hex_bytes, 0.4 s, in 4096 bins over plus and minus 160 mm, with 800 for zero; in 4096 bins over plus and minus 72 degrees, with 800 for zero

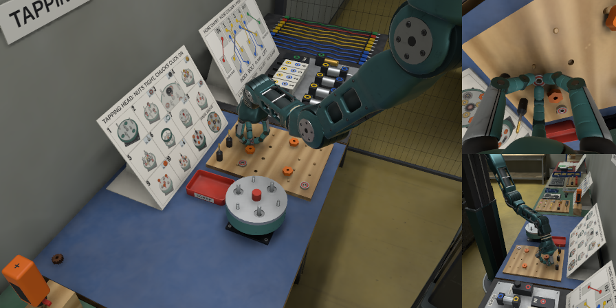R 59 829 970, 0 100 0, 19 0 -98, 16, tips 0 -17 152, 14 8 151, -14 8 151. Base. Camera 846, 0 68 73, 100 1 0

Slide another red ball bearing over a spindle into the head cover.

8008057748067FF7D6FFF80081880180080080080C7F57FC800800800
